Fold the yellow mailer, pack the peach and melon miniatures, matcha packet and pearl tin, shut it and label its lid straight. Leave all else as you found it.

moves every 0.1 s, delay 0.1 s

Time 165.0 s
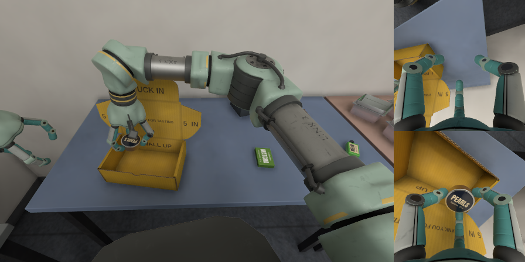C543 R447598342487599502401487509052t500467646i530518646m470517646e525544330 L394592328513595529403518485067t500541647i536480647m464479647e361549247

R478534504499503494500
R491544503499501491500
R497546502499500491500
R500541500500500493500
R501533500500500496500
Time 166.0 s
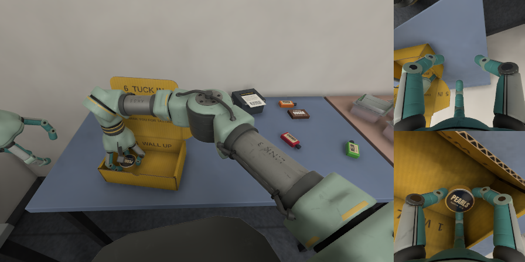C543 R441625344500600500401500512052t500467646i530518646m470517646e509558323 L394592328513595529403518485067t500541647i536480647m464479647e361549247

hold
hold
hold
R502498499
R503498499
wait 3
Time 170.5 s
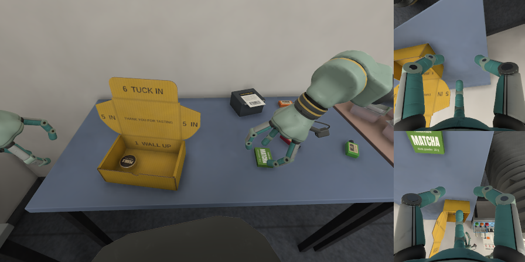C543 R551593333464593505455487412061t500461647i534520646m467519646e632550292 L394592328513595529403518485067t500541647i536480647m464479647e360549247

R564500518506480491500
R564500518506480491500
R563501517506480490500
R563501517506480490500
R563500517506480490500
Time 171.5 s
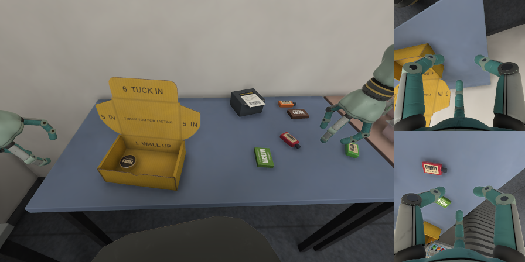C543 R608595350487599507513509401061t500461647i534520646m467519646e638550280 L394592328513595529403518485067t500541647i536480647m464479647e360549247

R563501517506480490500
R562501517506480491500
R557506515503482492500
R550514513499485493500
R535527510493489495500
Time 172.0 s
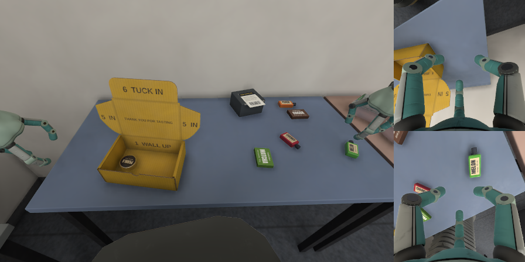C543 R636597358497599512542512410061t500461647i534520646m467519646e637549282 L394593328513595529403518485067t500541647i536480647m464479647e360549247

R521537507489493497500
R508530503490496498500
R502515501
hold
hold
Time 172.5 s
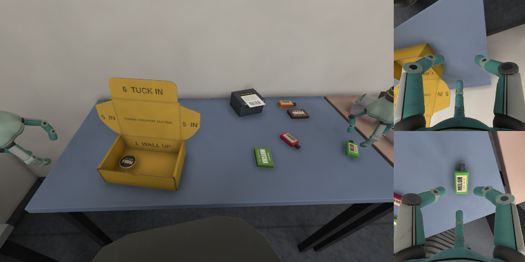C543 R644609360500600499551500414061t500461647i534520646m467519646e632550290 L394593328513595529403518485067t500541647i536480647m464479647e360549247

hold
hold
hold
hold
R497498499
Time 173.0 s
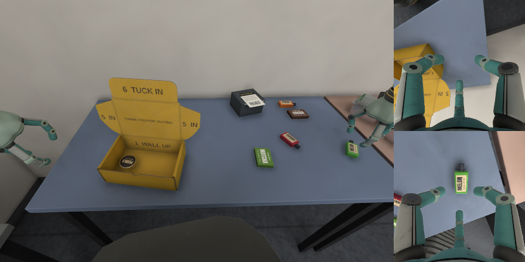C543 R644609360500600500550500414061t500461647i534520646m467519646e632550291 L394593328513595529403518485067t500541647i536480647m464479647e360549247

hold
hold
hold
R501510498
R502522497500501500500
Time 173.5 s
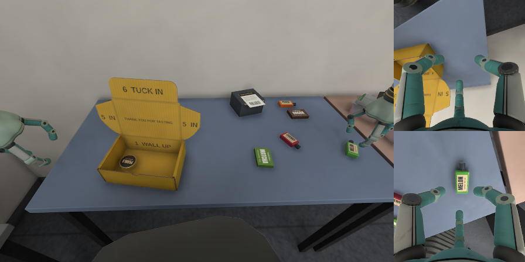C543 R643609361500600500551500414061t500461647i534520646m467519646e632551291 L394593328513595529403518485067t500541647i536480647m464479647e360549247

R503529497
R503526498501501500500
R501521498
R500518498
R499517498
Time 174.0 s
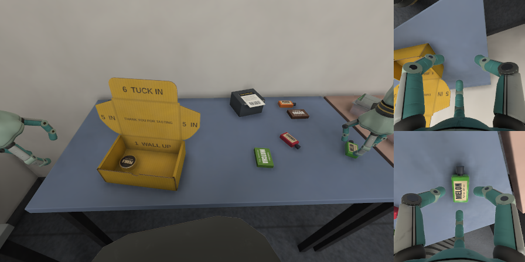C543 R644621360500600500549500413061t500461647i534520646m467519646e633555290 L394593328513595529403518485067t500541647i536480647m464479647e360549247

R500516499500500500500
R500510499
hold
R499499499
hold
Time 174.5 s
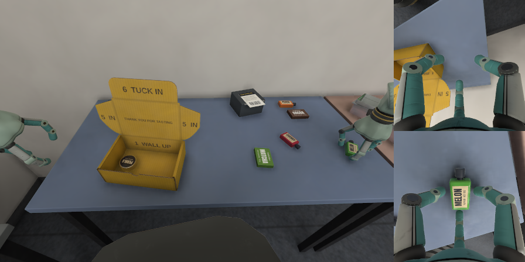C543 R644626360500600500549500413061t500461647i534520646m467519646e632556291 L394593328513595529403518485067t500541647i536480647m464479647e360549247

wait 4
R500498498
hold
hold
hold
Rt500504500i497498500m503498500
Rt500505500i496498500m504498500
Rt500505500i496498500m504498500
Rt500505500i496498500m504498500
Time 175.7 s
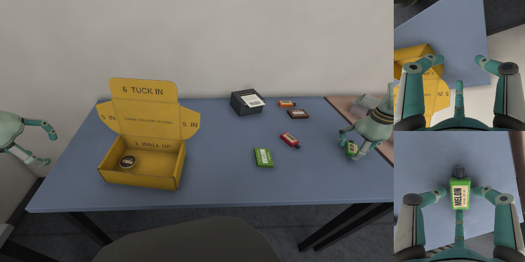C543 R644626360500600500549500413055t500465647i531518646m469518646e632556291 L394593328513595529403518485067t500541647i536480647m464479647e360549247

Rt500505500i496498500m504498500
Rt500505500i496498500m504497500
Rt500505500i496498500m504497500
Rt500505500i496497500m504498500
Rt500505500i496497500m504498500
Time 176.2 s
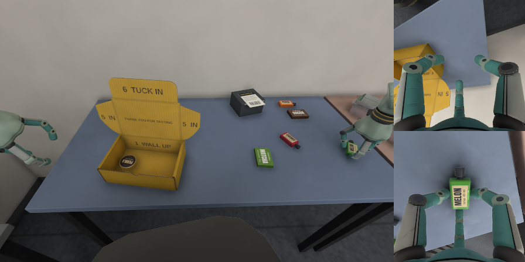C543 R644626360500600500549500413043t500472647i526516646m474515646e632556291 L394593328513595529403518485067t500541647i536480647m464479647e360549247

Rt500501500i499499500m501499500
Rt500504498i495496498m505496498
Rt500507497i490494496m509494496
Rt500509496i489493495m511494495
hold
Rt500508497i490494496
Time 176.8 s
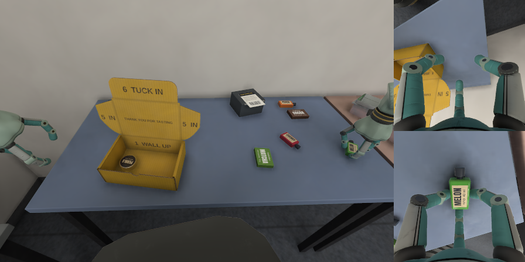C543 R644626360500600500549500413038t500474646i525515646m476513646e632556291 L394593328513595529403518485067t500541647i536480647m464479647e360549247

hold
Rm509495497
hold
R499495499
R500475499502500500500
R500452499504500500500
R499436498507500500500
R495434497510499500500
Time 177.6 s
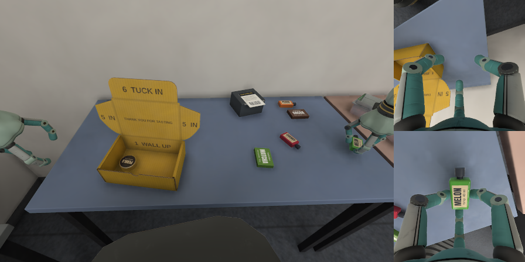C543 R644613360500600504549504413038t500474646i524515646m476513646e634553287 L394593328513595529403518485067t500541647i536480647m464479647e360549247

R485444494511498501500
R473457491509496502500
R458474487506493504500
R446486484503491505500
R438494481501490506500
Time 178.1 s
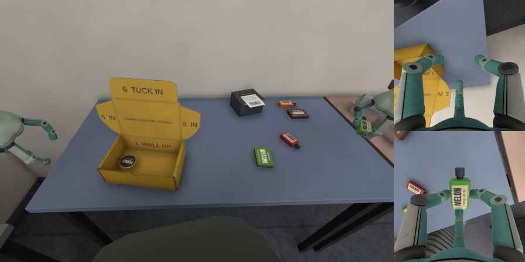C543 R631596356495598517555517418038t500474646i524515646m476513646e639551277 L394593328513595529403518485067t500541647i536480647m464479647e360549247

R435496480501490506500
R435497480501489506500
R435497481501489506500
R435497481501489506500
R435497481501490507500
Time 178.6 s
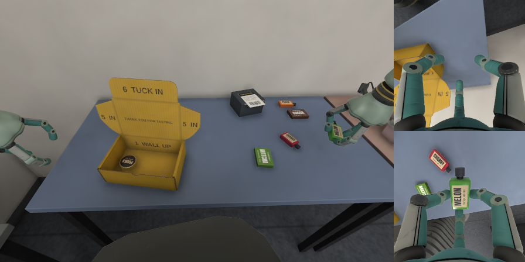C543 R602595348484597516566523429038t500474646i524515646m476513646e640551275 L394593328513595529403518485067t500541647i536480647m464479647e360549247

R435496481501490507500
R435496481501489507500e494494514 Le502500502
R436496481501489506500
R436496481501489506500
R436497480500489506500
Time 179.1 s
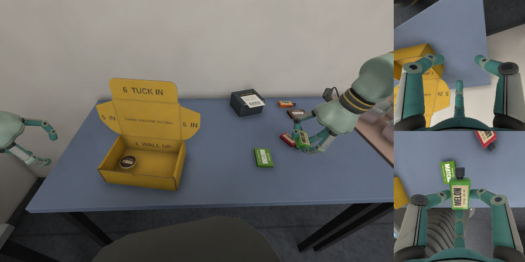C543 R573594339473595514574530440038t500474646i524515646m476513646e638550281 L394593329513595529403518485067t500541647i536480647m464479647e360549247

R436497481500489506500e486494529
R436497481501490506500i491493496e482491532
R436496482501490506500
R435497484501490505500
R435497487501489504500
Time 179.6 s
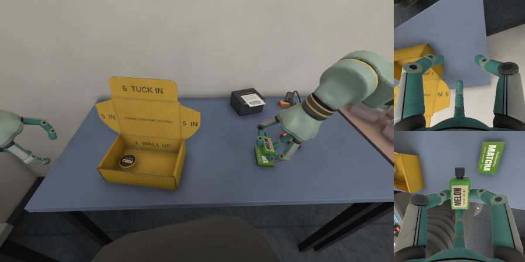C543 R544592331463593510580537453038t500474646i525515646m476513646e629545295 L394592328513595529403518485067t500541647i536480647m464479647e360549247

R435499492501489501500
R435500496501490498500
R434501502502490495500
R433502505502490494500
R433502508502490492500
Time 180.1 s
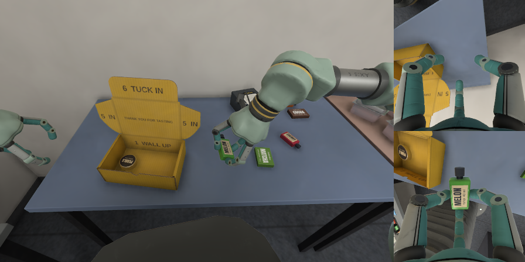C543 R515593330466594506588534468038t500474646i525515646m476513646e605541319 L394592328513595529403518485067t500541647i536480647m464479647e360549247

R434502509502490491500e419483540
R434502511503490490500e416482532
R435503511503490491500e416485524
R439507510502491491500
R447512508502493490500
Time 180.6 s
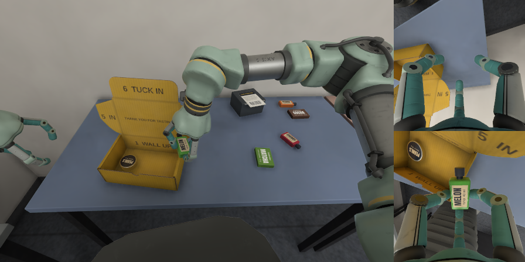C543 R486596334479598504596521483038t500474646i525515646m476513646e569534332 L394592328513595529403518485067t500541647i536480647m464479647e360549247

R461523507502495490500
R476534505502497489500
R489543503501498489500
R496547502500499489500
R500542501500500492500
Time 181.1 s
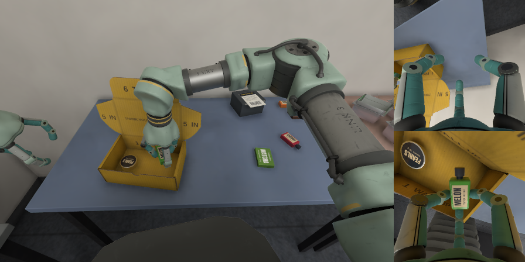C543 R475612336496600505599504488038t500474646i525515646m477513646e546539334 L394593328513595529403518485067t500541647i536480647m464479647e361549247

R501534500
R501525499501500499500
R502521499
R501513499
hold
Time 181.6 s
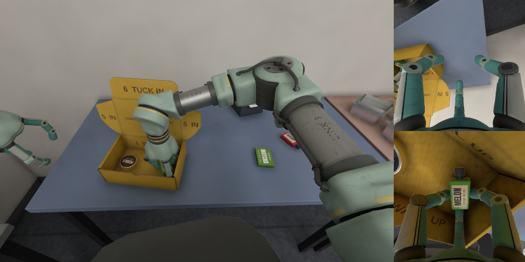C543 R475624337501600505599500488038t500474646i525515646m477513646e543546334 L394592328513595529403518485067t500541647i536480647m464479647e361549247

hold
hold
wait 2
R503499499
hold
hold
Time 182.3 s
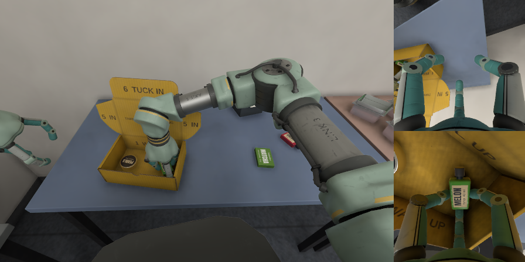C543 R475625337500600505599500488038t500474646i525515646m477513646e543546334 L394593328513595529403518485067t500541647i536480647m464479647e361549247

hold
Rt500506498i492495497m507497498
Rt500502499i497498499m502499499
Rt500499500i501500500m499500500
Rt500498500i502501500m498501500
Rt500497500i503502500m497502500
Rt500496500i503502500m496502500
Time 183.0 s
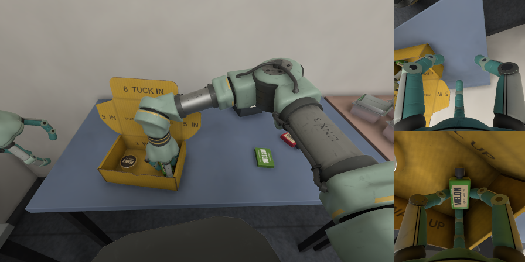C543 R475625337500600505599500488042t500472646i527516646m475514646e543546334 L394593328513595529403518485067t500541647i536480647m464479647e361549247

Rt500491500i507504500m493504500
Ri505503500
Rt500494500m495503500
hold
Ri501500500
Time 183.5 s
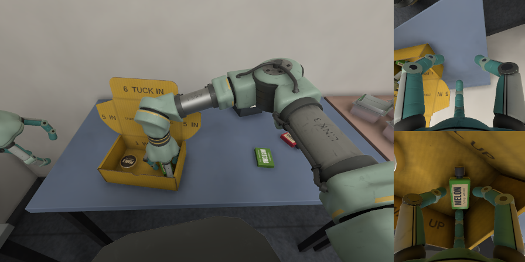C543 R475625337500600505599500488059t500462646i533519646m468519646e543546334 L394593328513595529403518485067t500541647i536480647m464479647e361549247

hold
R502495499m499501501
R502476499500500501500m498501501
R502454498500500503500
R502438497500500508500
R505437496500501511500m500500499
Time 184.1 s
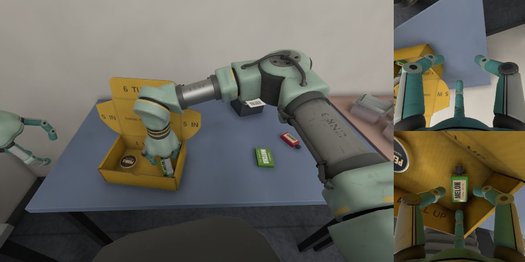C543 R476612336497600505599504488061t500462646i533519646m466519647e547539334 L394593328513595529403518485067t500541647i536480647m464479647e361549247

R513446495499504513500
R523459494498509513500m501500500
R535475492496514511500
R544486492495517510500
R550493491494519508500
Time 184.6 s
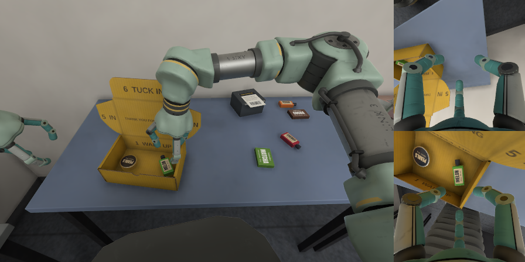C543 R486596334479598504594521473061t500462646i533519646m467520647e568534332 L394593328513595529403518485067t500541647i536480647m464479647e360549247

R551496491494520508500
R552497490494520508500
R551496490495520508500
R552496490495520508500
R551496490494520507500
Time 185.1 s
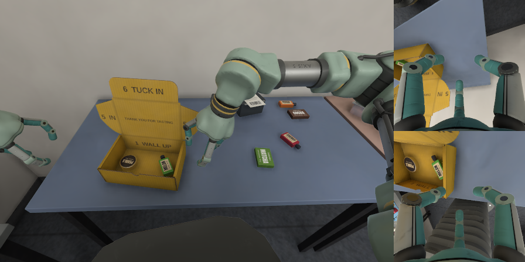C543 R508594330468595504578529444060t500462646i533519646m467519647e597541324 L394593328513595529403518485067t500541647i536480647m464479647e360549247

R551497492494520507500
R550496494494520507500
R550497498495521506500
R549497503496521505500
R547497509497521503500
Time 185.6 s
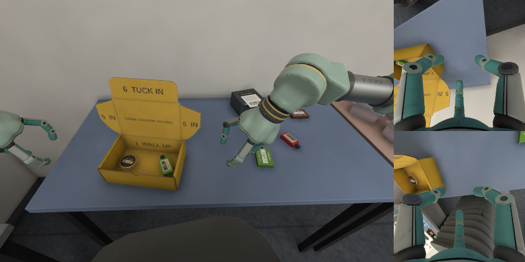C543 R530593329460591508553530421060t500462646i533519646m467519647e621547306 L394592328513595529403518485067t500541647i536480647m464479647e360549247

R545498516497521502500
R544498522497522500500
R543499526497522499500
R543499528498522498500
R542499529498522498500
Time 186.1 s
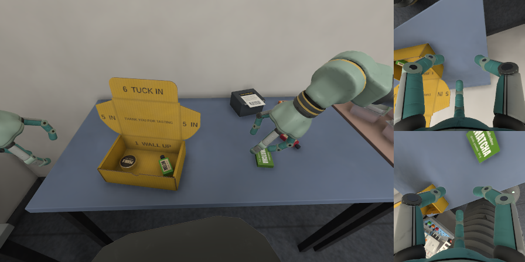C543 R549592340463591517523527406060t500462646i533519646m467519647e631549294 L394592328513595529403518485067t500541647i536480647m464479647e360549247

R543499529498523498500
R540499528498521498500
R528499519499515499500
hold
R503498501
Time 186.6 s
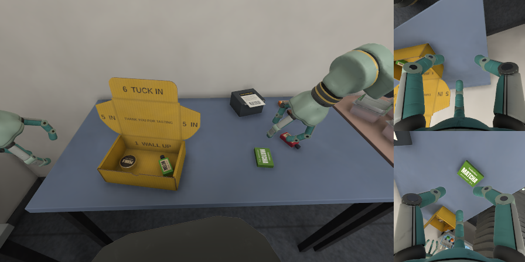C543 R564593350470593523498524403060t500462646i533519646m467519647e633550290 L394592328513595529403518485067t500541647i536480647m464479647e360549247

hold
hold
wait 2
R499499499
R498499499
hold
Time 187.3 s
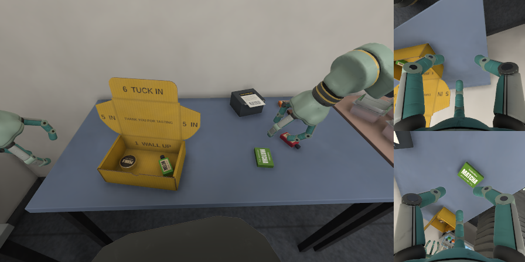C543 R564592351470593524498524403060t500462646i533519646m467519647e633549290 L394592328513595529403518485067t500541647i536480647m464479647e360549247

hold
R500499499
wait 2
B499498503
B497491511
B493481524
R503499499500500500500 B489470538
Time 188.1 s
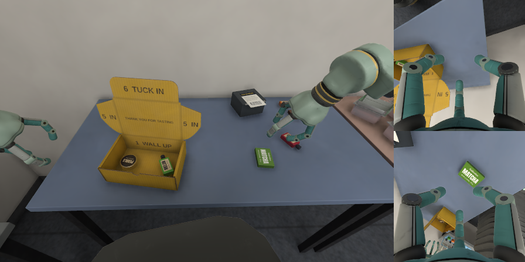C543 R564592350471593524498524403060t500462646i533519646m467519647e635549291 L394593328513595529403518485067t500541647i536480647m464479647e362549245

B486461550
R504499498 B484452560
B483446568
B482441575
B481437579
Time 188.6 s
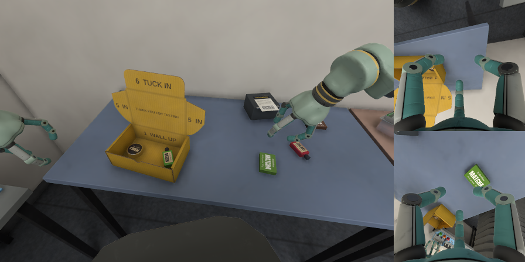C543 R564592351471593524498524403060t500462646i533519646m467519647e634549294 L394592329513595529403518485067t500541647i536480647m464479647e363549243

B480436581
B480437580
B481439577
B482443572
B483449565
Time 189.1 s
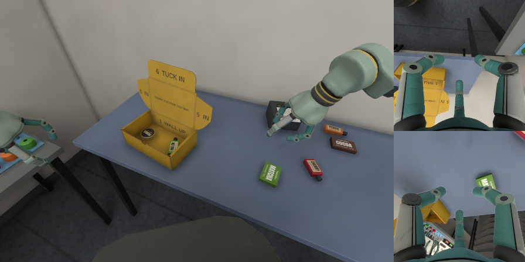C543 R563592351471593524498524403060t500462646i533519646m467519647e633549294 L394592329513595529403518485067t500541647i536480647m464479647e362549244

B485457555
B488465544
B492475532
B495485519
hold
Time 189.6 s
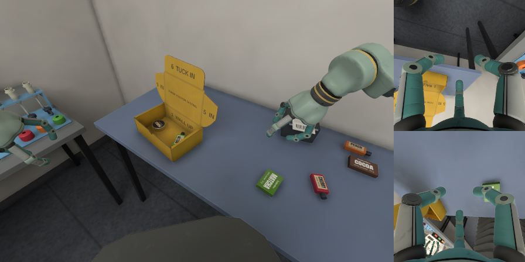C543 R563593351471593523498524403060t500462646i533519646m467519647e631549292 L393592329513595529403518485067t500541647i536480647m464479647e359549247

hold
hold
hold
hold
hold
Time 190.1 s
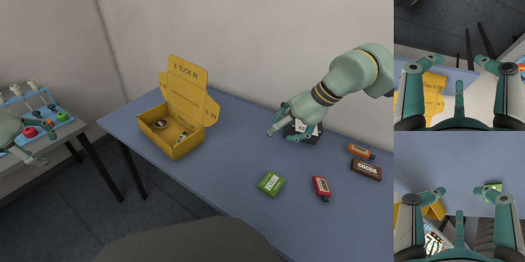C543 R564592350471593523498524403060t500462646i533519646m467519647e633549290 L394593328513595529403518485067t500541647i536480647m464479647e360549247

hold
hold
hold
R518499501499508500500
R537500503497515500500
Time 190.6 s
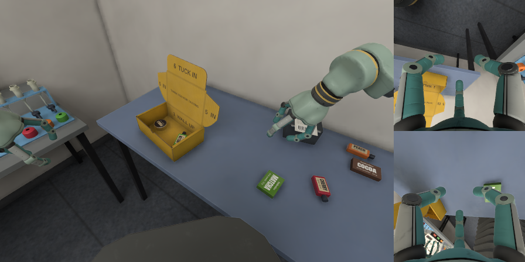C543 R564593351471593523498524403060t500462646i533519646m467519647e633549290 L394592328513595529403518485067t500541647i536480647m464479647e360549247

R552500505496521500500
R554501505495522499500
R553501505495522499500
R552501505495522499500
R552500505496522499500
